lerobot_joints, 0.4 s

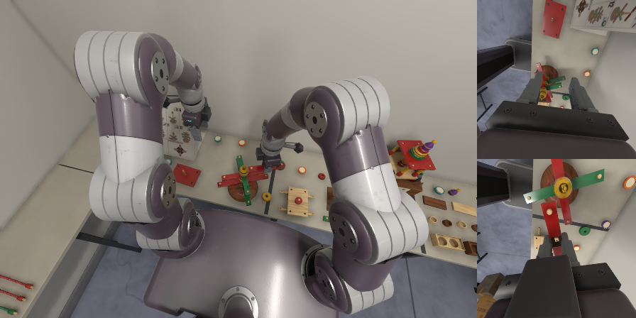R joints -32 25 24 103 -1 29 -80, 375 3 253, -1 -1 -100, 93 38 -1, 22. L joints 12 5 30 101 0 44 -102, 402 260 353, 0 0 -100, 100 0 0, 53. Torso joints 855. Base. Camera 7 18 914, 49 13 -86, 25 -97 0
{"right_j1.pos": -31.6, "right_j2.pos": 25.2, "right_j3.pos": 24.0, "right_j4.pos": 102.6, "right_j5.pos": -0.5, "right_j6.pos": 28.8, "right_j7.pos": -80.1, "right_grip.pos": 23, "left_j1.pos": 11.6, "left_j2.pos": 5.2, "left_j3.pos": 29.6, "left_j4.pos": 101.0, "left_j5.pos": 0.0, "left_j6.pos": 44.2, "left_j7.pos": -101.5, "left_grip.pos": 57, "t1.pos": 854.8, "forward.pos": 0.0, "left.pos": 0.0, "turn_left.pos": 0.0}

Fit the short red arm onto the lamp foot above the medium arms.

{"right_j1.pos": -41.3, "right_j2.pos": 31.0, "right_j3.pos": 20.1, "right_j4.pos": 93.3, "right_j5.pos": 0.6, "right_j6.pos": 36.0, "right_j7.pos": -74.9, "right_grip.pos": 12, "left_j1.pos": 11.6, "left_j2.pos": 5.2, "left_j3.pos": 29.5, "left_j4.pos": 101.0, "left_j5.pos": 0.1, "left_j6.pos": 44.3, "left_j7.pos": -101.6, "left_grip.pos": 56, "t1.pos": 854.7, "forward.pos": 0.0, "left.pos": -0.1, "turn_left.pos": 0.0}
